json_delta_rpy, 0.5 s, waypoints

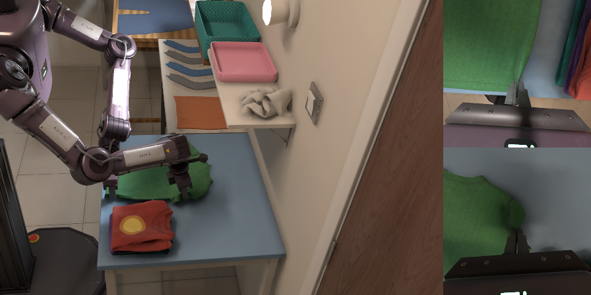R 553 -100 41, 18 2 -98, 21 -98 2, 3. L 306 -77 28, 0 -1 -100, -1 -100 1, 4. Base. Camera 410 -1249 1203, 17 76 -63, 99 -14 9

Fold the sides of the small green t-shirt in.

{"right": {"position": {"x": -0.1, "y": 26.9, "z": 30.5}, "rotation": {"roll": -3.2, "pitch": -1.3, "yaw": -6.8}}, "left": {"position": {"x": 0.0, "y": 16.3, "z": 17.4}, "rotation": {"roll": -5.8, "pitch": 0.0, "yaw": 0.0}, "grip": 0.03}, "base": {"forward": -0.2, "left": 0.0, "turn_left": 0.0}}
